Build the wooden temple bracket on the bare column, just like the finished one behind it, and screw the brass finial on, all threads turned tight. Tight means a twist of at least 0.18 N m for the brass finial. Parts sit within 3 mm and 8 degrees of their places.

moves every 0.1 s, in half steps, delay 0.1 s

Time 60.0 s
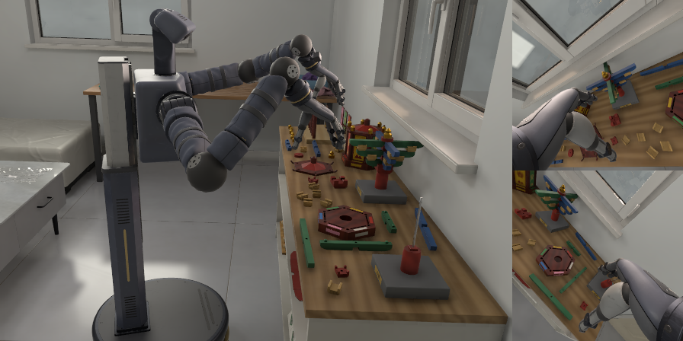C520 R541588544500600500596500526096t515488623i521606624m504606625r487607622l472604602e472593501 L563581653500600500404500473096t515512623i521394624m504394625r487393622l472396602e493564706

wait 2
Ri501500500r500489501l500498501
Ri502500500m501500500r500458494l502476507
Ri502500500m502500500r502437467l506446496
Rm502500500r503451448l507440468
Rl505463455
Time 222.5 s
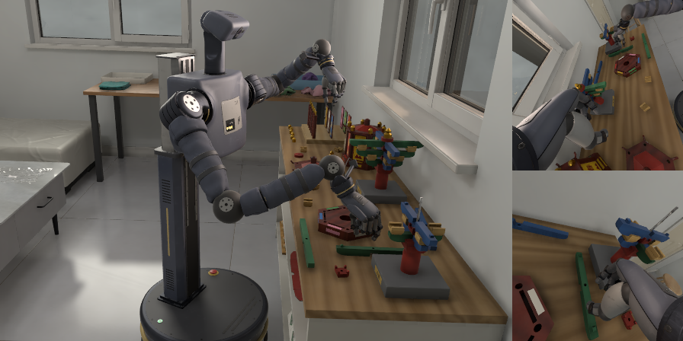C520 R582654546511599512575499434024t515520624i515574626m507544574r490540566l479539559e483638549 L574590700500600501452499588020t515477624i515429625m506456574r490460566l479461560e522588770

R500496500506536492500
R502496499506536492500
R503496501506534492500
R503498501504534492500e511498507
R501500502504536492500e510492497
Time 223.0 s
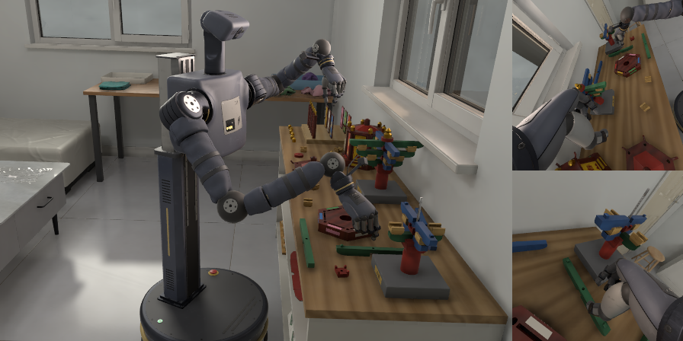C520 R583653546522597512548500412024t515520624i515574626m507544574r490540566l479539559e486639554 L574590700500600501452499588020t515477624i515429625m506456574r490460566l479461560e522588770

R500502500504534492500e510490497
R502502499503520495500
hold
R500500500
R500500500500500500500
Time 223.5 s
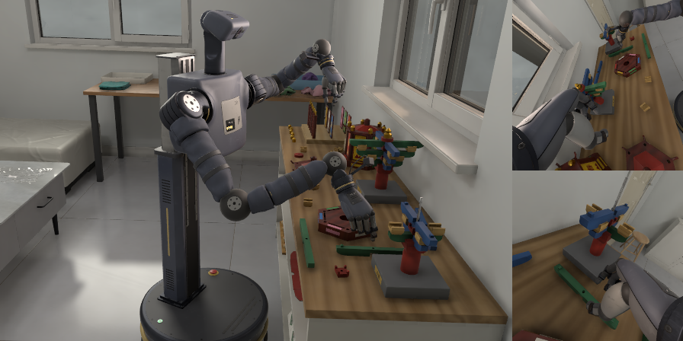C520 R583654546529595509530500405024t515520624i515574626m507544574r490540566l479539559e487638554 L574590700500600501452499588020t515477624i515429625m506456574r490460566l479461560e522587770

R500500500500502500500
R498502501501516496500
R499504503502530493500
R499506503501534491500
R501506502501534489500
R501514502501530491500
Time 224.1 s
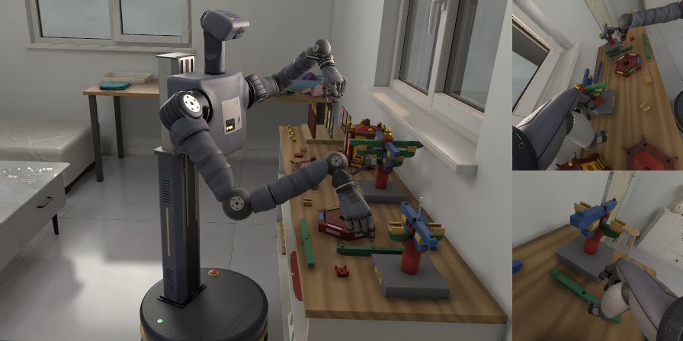C520 R583655546535593503509500400024t515520624i515574626m507544574r490540566l479539559e489640559 L574590700500600501452499588020t515477624i515429625m506456574r490460566l479461560e522587770

R501520502501522496500e506502513
R500514500499512498500
R499504498
hold
hold
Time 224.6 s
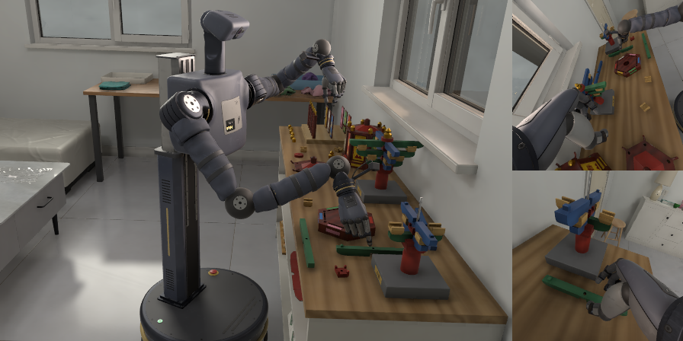C520 R583657546539592498495500400024t515520624i515574626m507544574r490540566l479539559e490640561 L574590700500600501452499588020t515477624i515429625m506456574r490460566l479461560e522587770

hold
R499516498t501505500i500495500
R499530498500498500500
R499536498t500504500i499494500
R499532498t500504500i500494500
R499524498i500494500
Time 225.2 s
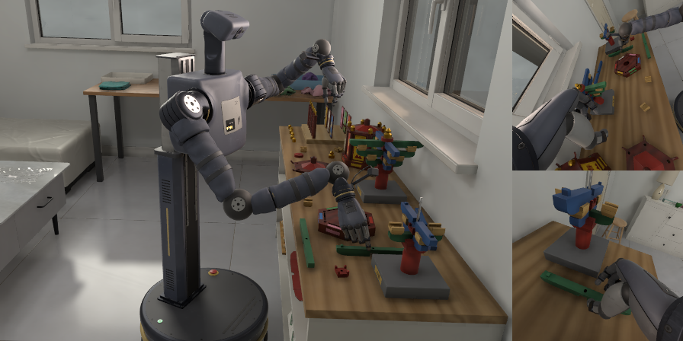C520 R583664546539592499496500400016t515524624i515568626m507544574r490540566l479539559e488642562 L574590700500600501452499588020t515477624i515429625m506456574r490460566l479461560e522587770

R500516500t500504500i501494500
R500508500t500504500i501494500
Rt500504500i501494500
Rt500504500i500494500
Rt500501500i500497499
